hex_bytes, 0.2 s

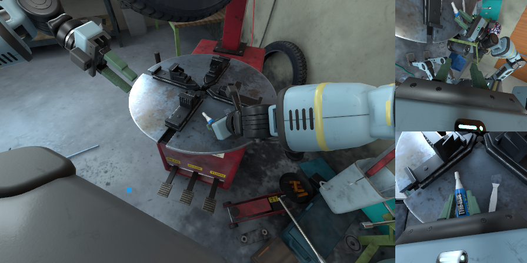R 57 439 371, -38 73 57, 83 -2 56, 27. L -167 254 350, 73 59 -34, 53 -81 -26, 45. Camera 1184, 0 79 61, 100 0 0

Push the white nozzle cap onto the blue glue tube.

7C680483D800800800CC67FF7FF7FF80080080096E
